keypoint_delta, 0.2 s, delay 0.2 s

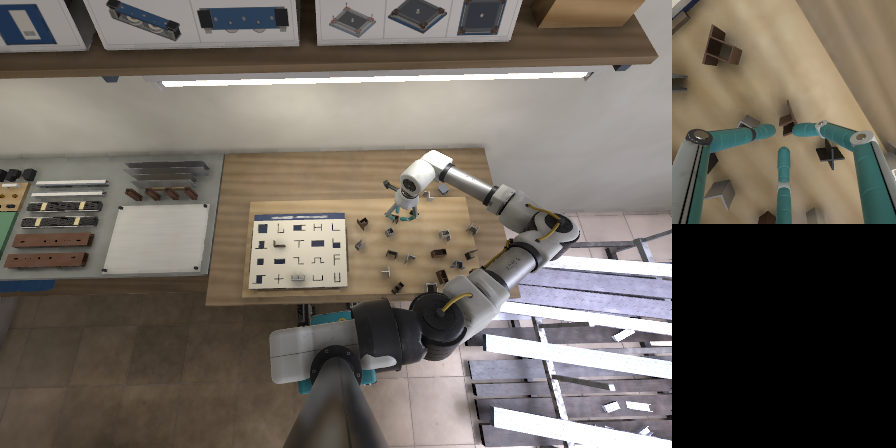R 236 1051 439, 0 100 -1, 90 1 44, 24, tips 0 -18 199, 16 9 200, -16 9 200. Base. Camera 1974, 0 93 36, 100 0 0

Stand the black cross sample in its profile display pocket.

R573510529494501506507500497t500500500i500500500m500500500 B500500500
